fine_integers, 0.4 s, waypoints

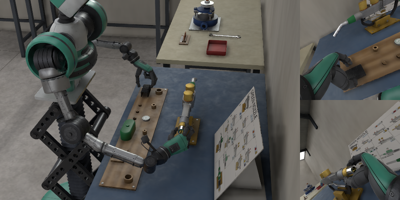R 527 -138 930, 4 100 -4, 91 -2 41, 33, tips 15 23 124, 24 70 126, 6 71 125, -10 40 66, -21 39 59. L 267 315 857, 3 -23 -97, -100 -6 -1, 52, tips 15 -13 124, 24 -80 125, 6 -80 125, -10 -40 66, -22 -40 59. Base. Camera 731 -1568 1969, -19 83 -53, 98 21 -3
52750,-13777,93024,-10298,-15371,-15180,3304,1520,2268,12421,2413,7003,12578,637,7141,12502,-992,4043,6595,-2147,3926,5917,26722,31531,85664,21671,-20450,2687,5213,1547,-1304,12428,2380,-8015,12541,621,-8019,12483,-998,-4047,6620,-2185,-3958,5930,0,0,0

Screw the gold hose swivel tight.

52774,-13746,93165,-13218,-11312,-10747,1597,1574,3035,12338,2361,6280,12496,643,6685,12438,-992,4044,6495,-2124,3927,5919,26732,31530,85662,21670,-20450,2687,5214,1531,-1290,12431,2376,-8020,12539,617,-8028,12481,-1000,-4059,6614,-2165,-3981,5926,-1,2,1
